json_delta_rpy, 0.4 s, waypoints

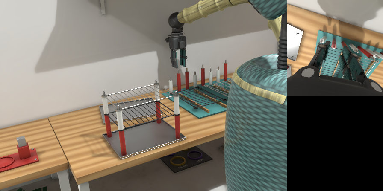R 873 -326 171, -1 -1 -100, -20 -98 1, 39. Base. Camera -422 780 651, 78 -52 -36, -58 -81 -8

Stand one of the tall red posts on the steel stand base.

{"arm": {"position": {"x": -0.8, "y": 0.8, "z": -64.4}, "rotation": {"roll": -0.2, "pitch": -0.3, "yaw": 0.0}}, "base": {"forward": 0.1, "left": 0.0, "turn_left": 0.0}}
